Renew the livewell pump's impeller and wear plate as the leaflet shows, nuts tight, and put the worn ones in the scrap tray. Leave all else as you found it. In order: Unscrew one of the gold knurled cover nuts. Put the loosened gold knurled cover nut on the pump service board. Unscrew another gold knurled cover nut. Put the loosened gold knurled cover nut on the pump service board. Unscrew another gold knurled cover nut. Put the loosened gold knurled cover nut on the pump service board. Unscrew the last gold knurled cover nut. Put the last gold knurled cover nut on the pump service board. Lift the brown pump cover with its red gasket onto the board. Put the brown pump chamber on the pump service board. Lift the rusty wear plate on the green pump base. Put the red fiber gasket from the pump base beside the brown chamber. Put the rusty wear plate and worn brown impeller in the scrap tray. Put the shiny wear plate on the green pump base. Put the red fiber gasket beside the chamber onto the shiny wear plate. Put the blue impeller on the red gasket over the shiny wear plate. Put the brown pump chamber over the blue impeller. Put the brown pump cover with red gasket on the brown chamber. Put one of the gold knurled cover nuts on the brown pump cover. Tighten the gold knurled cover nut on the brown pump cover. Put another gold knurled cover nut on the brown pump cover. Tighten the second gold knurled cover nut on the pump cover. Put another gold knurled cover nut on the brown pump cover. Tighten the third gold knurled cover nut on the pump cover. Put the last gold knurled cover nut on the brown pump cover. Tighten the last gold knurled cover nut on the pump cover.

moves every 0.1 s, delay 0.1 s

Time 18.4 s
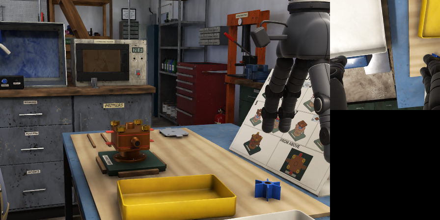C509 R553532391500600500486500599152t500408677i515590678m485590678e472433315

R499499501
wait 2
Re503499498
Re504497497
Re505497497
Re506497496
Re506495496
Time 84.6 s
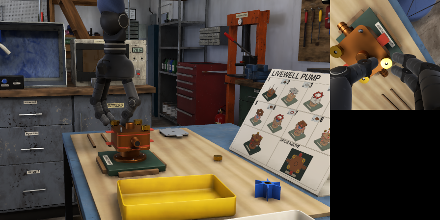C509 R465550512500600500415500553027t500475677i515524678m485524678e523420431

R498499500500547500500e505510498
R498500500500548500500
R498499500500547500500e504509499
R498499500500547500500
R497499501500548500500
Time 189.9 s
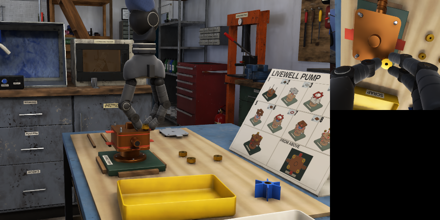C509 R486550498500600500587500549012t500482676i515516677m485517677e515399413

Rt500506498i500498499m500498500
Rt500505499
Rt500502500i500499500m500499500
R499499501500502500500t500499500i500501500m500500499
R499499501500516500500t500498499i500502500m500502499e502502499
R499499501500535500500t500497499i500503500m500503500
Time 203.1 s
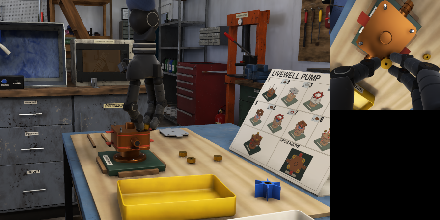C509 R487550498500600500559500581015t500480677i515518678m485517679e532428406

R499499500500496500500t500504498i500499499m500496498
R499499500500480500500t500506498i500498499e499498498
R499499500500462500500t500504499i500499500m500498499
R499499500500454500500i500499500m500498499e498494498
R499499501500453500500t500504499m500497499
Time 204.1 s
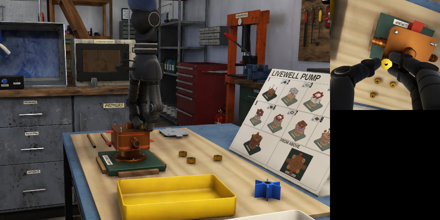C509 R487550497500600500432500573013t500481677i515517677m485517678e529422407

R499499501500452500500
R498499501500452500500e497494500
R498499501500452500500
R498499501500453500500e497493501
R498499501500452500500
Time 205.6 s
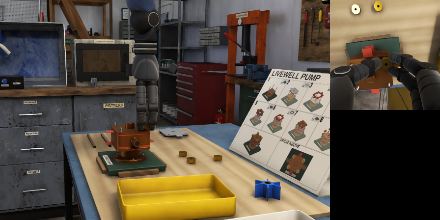C509 R487550499500600500533500406013t500481676i515517677m485517678e522408411

R498499500500452500500
R498498500500452500500
R498498500500453500500e494492501
R498497500500452500500
R498496500500452500500
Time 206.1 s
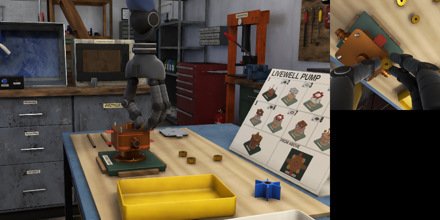C509 R486550498500600500595500468013t500481676i515517677m485517678e518403412

R498496500500452500500e494491501
R499496499500452499500e492489502
R499495499500454499500e493490501
R498494500500469500500
R499493500500487500500
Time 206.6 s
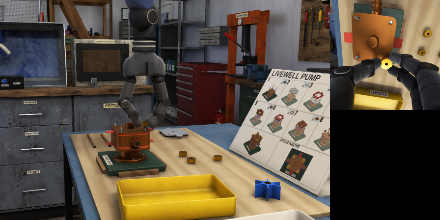C509 R486548498500600500589500546013t500482676i515517677m485517678e514397413

R499491500
R499489501
R498492501499501500500
hold
hold
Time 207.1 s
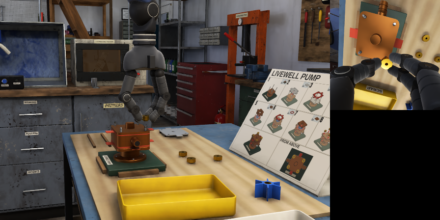C509 R486544498500600500588500548013t500482676i515517677m485517678e513395412

R499499500
hold
hold
R498495501
R500491502500503500500
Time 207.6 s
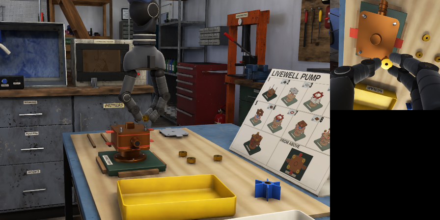C509 R486544498500600500588500548013t500482676i515517677m485517678e513395411

R507491506500520500500
R515494512500538500500e506509499
R525502519500547500500e510516506
R531509523500550500500e514523511
R533514525500552499500e516527513
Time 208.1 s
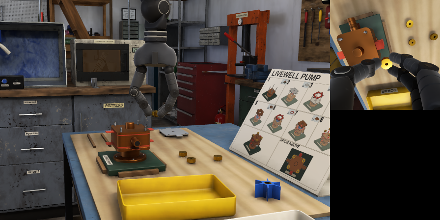C509 R497544506499600500599501483013t500482676i515517677m485517678e516400413

R533516525500554499500e516529514
R532517524500556499500e517532514
R532517524500557499500e517534514
R531519524501557498500e515536516
R531520524500556498500e514537515
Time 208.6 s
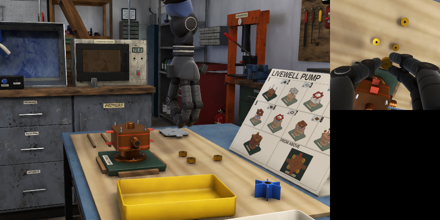C509 R515554519499600499534500406013t500482676i515517677m485517678e524417421

R530521523500555499500e513538516
R529522524501553499500e512539516
R528525522500551498500e510539517
R525527520500548498500e508539518
R516525514500538498500
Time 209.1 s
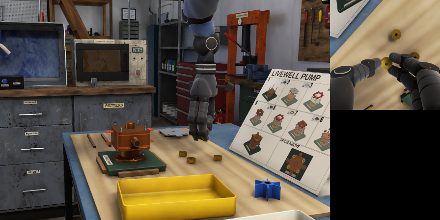C509 R531567532499600499440499420013t500482676i515517677m485517678e530437431

R507523507501526499500
R502516503501514499500
R499508501
R498503501
R499502500
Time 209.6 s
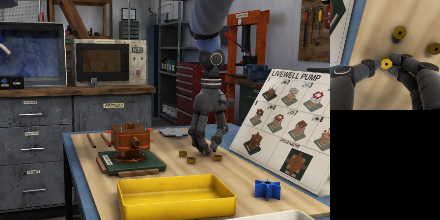C509 R533575534499600500422499438013t500482676i515517677m485517678e532446433

R499502500
hold
Rt500504499i500499500m500495498
hold
hold
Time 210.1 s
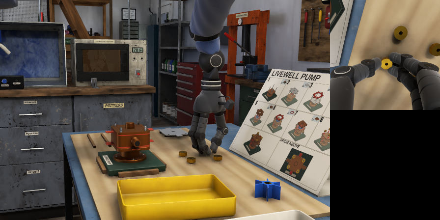C509 R533576534499600500422500437013t500482676i515518677m485517678e532446433

Rt500502499i500499500m500498499
Rt500500499i500499500m500500501
Rt500498500i500501500m500502500
Rt500497500i500503500m500503500
R499498500t500496500i500505500m500504500
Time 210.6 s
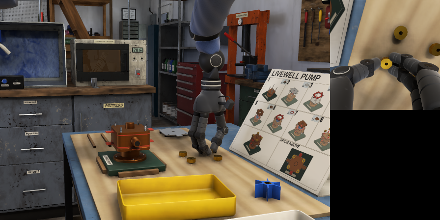C509 R533576534499600500422500437017t500479676i515519677m485518678e532446433

R499495500t500495500i500506500m500507500
R498484501i500503500m500505500
R498476501i500502500
R498482500
hold
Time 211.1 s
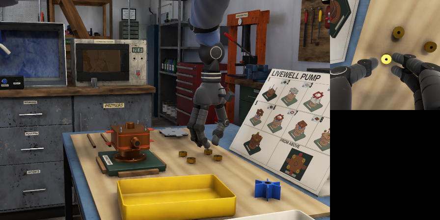C509 R533569534500600500422500437027t500475676i515524678m485524678e531442431

hold
hold
R499499501
hold
R494491498500501499500t500491500i500509500m500508499
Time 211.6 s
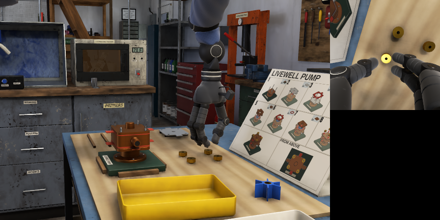C509 R533569534499600500422500437027t500475676i515524678m485525678e531442431

R486478494500504500500t500483500i500517500m500517499
R477466490500506500500t500476500i500524500m500524500e498481488
R469461487500506500500t500474500i500527500m500527500e497477485
R463461484500506500500t500473500i500528500m500527500e497479484
R459465482499507501500t500475500i500528500m500527500e496478484
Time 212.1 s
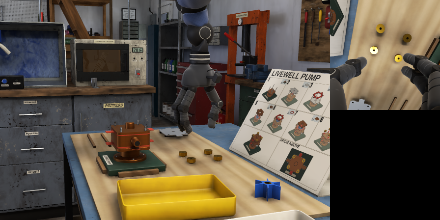C509 R520553527501600501416501445092t500442677i515556678m485556678e530432423

R457469481499507501500t500478500i500524500m500524500e490467487
R455473480499507501500t500485500i500516500m500517500e489469488
R451476479499507501500t500489500e494480486
R450481478499507501500e497489488
R450488477499506501500e499493491
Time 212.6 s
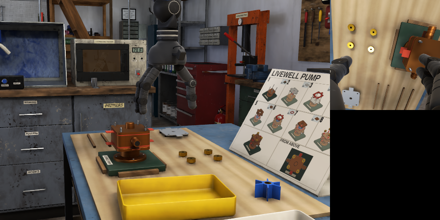C509 R496539515501600501410501457142t500417677i515581678m485582678e526418416

R449494477499506501500t500501500e500497494
R454501480499506501500t500501500e501501498
R465509485499506501500e503507502
R478512492499505501500e505510503
R490511497e505510503
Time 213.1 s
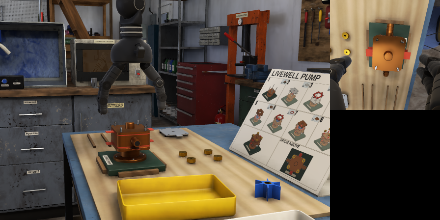C509 R476541505501600500406501467142t500417677i515581678m485582678e526418416

R497507499e504507500
Re503504497
R498500500
hold
hold
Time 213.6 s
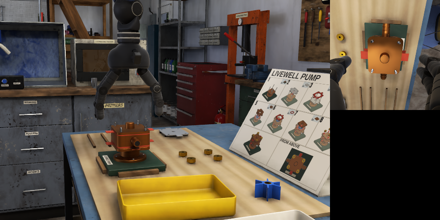C509 R476543505500600500405500468142t500417677i515581678m485582678e526419417

R499499501
hold
R499499501
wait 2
R499511500
R498523500
R499527501
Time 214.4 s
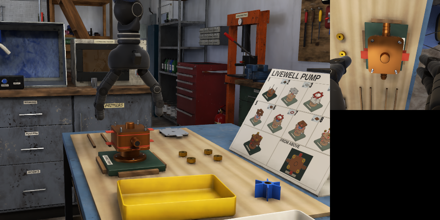C509 R476547505500600499405500468142t500417677i515581678m485582678e528423418

R499523501e506516505
R498516500e504511503
R497509500e504507499
R498504500
R499502500
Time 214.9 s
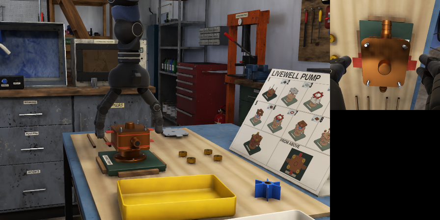C509 R476556505500600500405500468142t500417677i515581678m485582678e529428421

hold
hold
hold
Rt500508500i500492500m500493500
Rt500512500i500489500m500489500
Ri500489500m500489500
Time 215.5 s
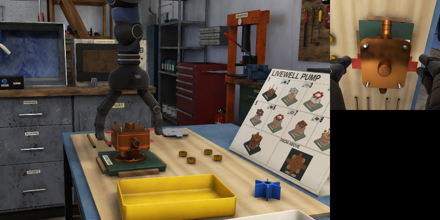C509 R476557505500600500405500468133t500422677i515577678m485578679e529428421

Rt500499500i500496500m500497500
Rt500499501
Rt500508502i500493501m500493501
Rt500519503i500487502m500487502
Rt500520503i500485502m500485502
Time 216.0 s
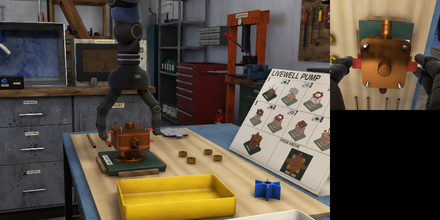C509 R476557505500600500405500468123t500425678i515570679m485571679e529428421

Rt500522501i500482501m500482501
Rt500522501
R499498501
R499497501t500521502i500484501
R499496501
R499496500
R499495500
hold
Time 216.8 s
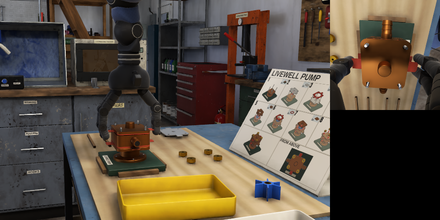C509 R476557505500600500405500468122t500425677i515569678m485570678e529428421

hold
hold
hold
R498496501
R498493501
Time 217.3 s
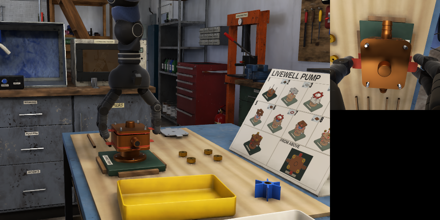C509 R476556505500600500405500468122t500425677i515569678m485570678e529428421

R498491500
R499491500
R499489501
R499488501
R498488501
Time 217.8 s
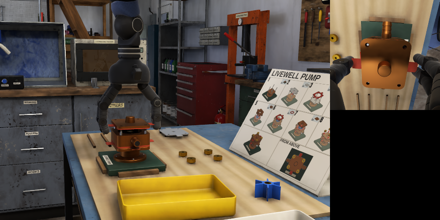C509 R476552505500600500405500468122t500425677i515569678m485570678e528425419

R498489500
R499488500
R499487500
hold
R498495501
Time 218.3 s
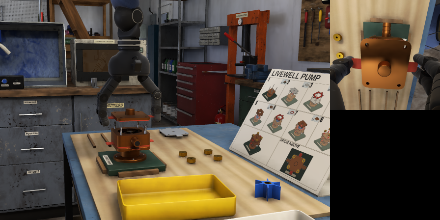C509 R476547505500600500405500468122t500425677i515569678m485570678e528422418

hold
hold
R499495500
R501491500500502500500e500496494
R509484504500512500500e500494490
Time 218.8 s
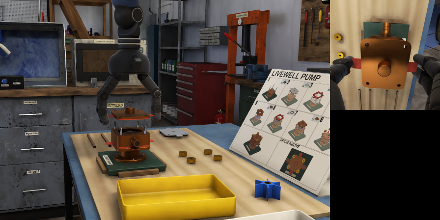C509 R476546505500600500405500469122t500425677i515569678m485570678e527421417

R521480508500523500500e500496489
R535485513500530500500e503501488
R545493516500532500500e500497493
R550500517500533500500e497493499
R549505517500533499500e501502502
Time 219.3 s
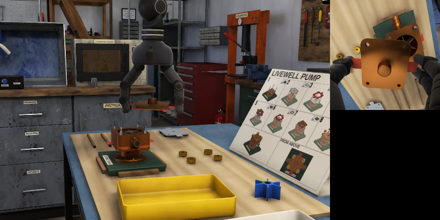C509 R496541512499600499403499522122t500425677i515568678m485570678e527419414

R547513516500534498500e507517505
R545521515500535499500e510526507
R541528514501534499500e511531509
R535535512501533498500e511535510
R525542509500531498500e511538511
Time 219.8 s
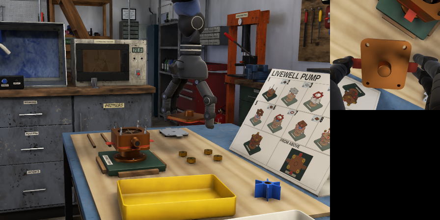C509 R520555521499600500436499577122t500425677i515568678m485570678e531432418

R517545506500529498500e510539511
R508540504501522499500t500522502i500489501e508533507
R501531501501514499500t500516501i500502500m500483502
R498518500t500510501i500508499m500486502
R498508500501502499500t500506501i500509499m500489502
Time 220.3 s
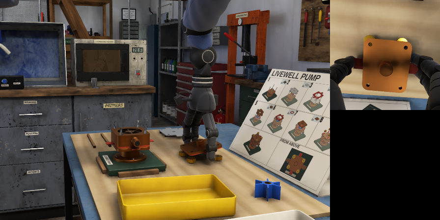C509 R525575522499600499466500594117t500428678i515561679m485574678e535447422

R499502501t500503500i500508499m500490502
R498501500t500501500i500508499m500491501
R498501500t500502500i500505499
Rt500506501i500501500m500486502
Rt500512502i500496501m500485502
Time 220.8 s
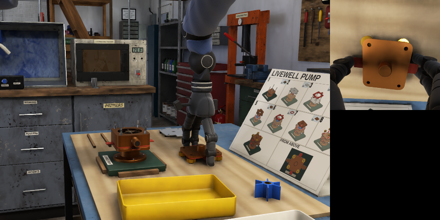C509 R525576522499600501467499594122t500425677i515566678m485573678e535448421

Rt500513502m500484502
Rt500515502i500494501m500484502
R499500500t500517502i500492501m500481502
R499501500t500513502i500494501m500486502
R499501500499499499500t500504501i500498501m500495501
Rt500499500i500501500m500501500
Rt500498500i500503500m500502500
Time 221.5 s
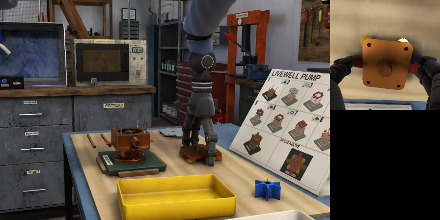C509 R525576523499600501467499594121t500426677i515565678m485573678e536449421

Rt500497500i500504500m500503500
R498499500t500496500i500506500m500503500
R498496500t500491499i500517500m500508500
R498485501i500518499
R499475501t500497499i500510499m500502500
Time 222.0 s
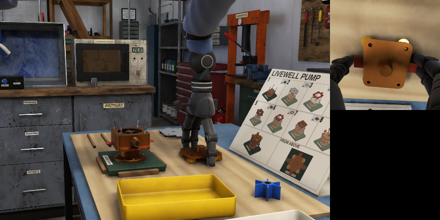C509 R525575522500600500466499594139t500418677i515577679m485582678e535447421

R498480500i500501500
Rt500501500i500498500
hold
R500500501
R498497500500499500500t500504500i500496500m500495500
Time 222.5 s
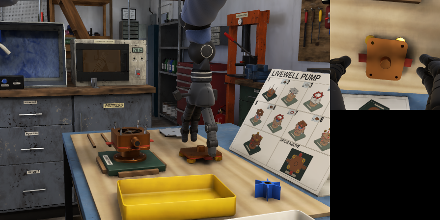C509 R525569522500600500466500594142t500417676i515582678m485582678e535445421

R492485498500489500500t500511500i500488500m500487500e497488499
R485473496500478500500t500511500i500488500m500488500e494476497
R478463494500473500500t500509500i500489500m500488500
R472459492500472500500t500506500i500489500m500494500
R467460491499471500500t500505500i500495500m500494500
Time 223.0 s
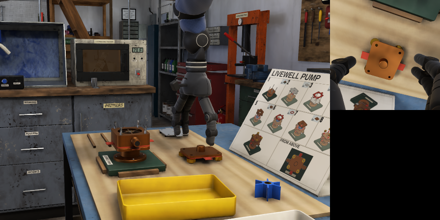C509 R519557520500600501438499578115t500429677i515568678m485567678e532432417

R463464490499469500500t500506500i500495500m500495500e489470494
R460469489499468501500t500499500i500499500m500498500e489472494
R457473487499468501500t500506501i500491500m500492501e490475494
R454479486499469501500t500501500i500498500m500498500e492481496
R451487486499469501500t500503500e493485499
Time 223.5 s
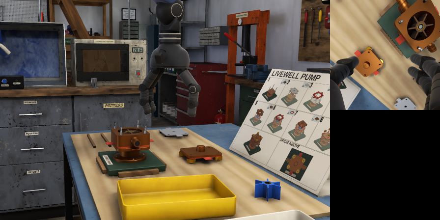C509 R498540513501600500405500530101t500435677i515559678m485559678e526416413

R451497486499470501500t500513500i500492500m500491500e495491503
R454507487499471501500t500502500i500502500m500501500e497498508
R466515491500472501500e500505509
R480519495500475501500t500495499i500505500
R491517497500485501500
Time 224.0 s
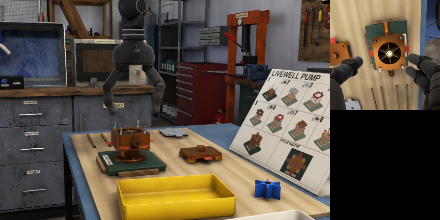C509 R477543506500600500403500476097t500439677i515559678m485559678e524415417

R496511499
R498504500500499500500
R498500501
hold
hold
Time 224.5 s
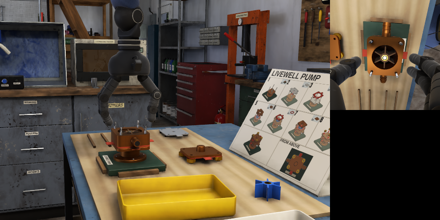C509 R476547505500600500406500467099t500438676i515560678m485560678e525417419

R499510500
R499520500500501500500
R499524500
R499521500e505514506
R498514500
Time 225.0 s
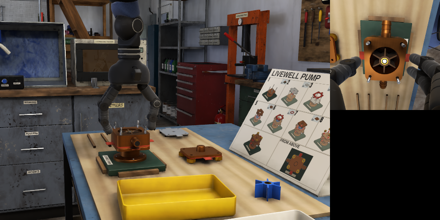C509 R476556505499600500405499468099t500438676i515560678m485560678e527423422

R498507500
R499504500
R499503500
hold
hold
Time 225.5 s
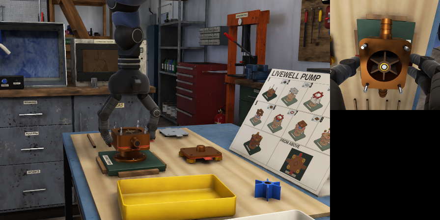C509 R475560505499600500405500468099t500438676i515560678m485560678e528425423

R499500500t500506500i500496500m500496500
Rt500507500i500495500m500495500
hold
Rt500498500i500495500m500495500
Ri500495500m500495500
Ri500495500m500495500
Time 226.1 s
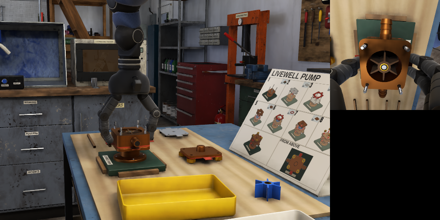C509 R475560505499600500405499468091t500441676i515555678m485554678e528425422

Ri500495500m500495500
Ri500495500m500495500
Ri500495500m500495500
Ri500495500m500499500
Rt500501500i500499500
Rt500510500i500493500m500493500
Rt500523499i500484499m500483499
Rt500535494i500473496m500473496
Rt500537493i500471495m500471495
Rt500538492i500469495m500469495
